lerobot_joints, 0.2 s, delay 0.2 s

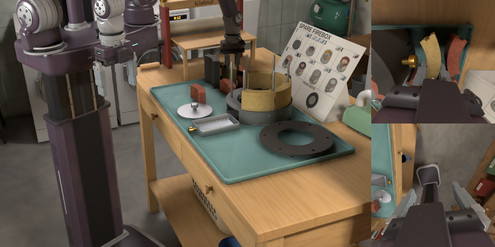R joints -13 3 30 121 0 26 13, 326 -124 304, 0 0 -100, 0 -100 0, 94. L joints 88 65 18 70 0 27 57, 76 648 82, 0 -1 -100, 56 83 -1, 32. Torso joints 920. Base. Camera 1361 -828 792, -66 61 -45, 69 72 -4
{"right_j1.pos": -13.1, "right_j2.pos": 2.9, "right_j3.pos": 30.4, "right_j4.pos": 120.9, "right_j5.pos": 0.0, "right_j6.pos": 25.9, "right_j7.pos": 13.1, "right_grip.pos": 100, "left_j1.pos": 88.1, "left_j2.pos": 65.3, "left_j3.pos": 17.9, "left_j4.pos": 70.2, "left_j5.pos": 0.3, "left_j6.pos": 26.8, "left_j7.pos": 57.3, "left_grip.pos": 34, "t1.pos": 920.2, "forward.pos": 0.0, "left.pos": 0.0, "turn_left.pos": 0.0}

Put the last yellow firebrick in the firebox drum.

{"right_j1.pos": -13.1, "right_j2.pos": 2.9, "right_j3.pos": 30.4, "right_j4.pos": 120.9, "right_j5.pos": 0.0, "right_j6.pos": 25.8, "right_j7.pos": 13.1, "right_grip.pos": 100, "left_j1.pos": 87.7, "left_j2.pos": 56.1, "left_j3.pos": 17.9, "left_j4.pos": 76.2, "left_j5.pos": -0.8, "left_j6.pos": 30.1, "left_j7.pos": 48.5, "left_grip.pos": 0, "t1.pos": 920.4, "forward.pos": -0.1, "left.pos": 0.1, "turn_left.pos": 0.0}
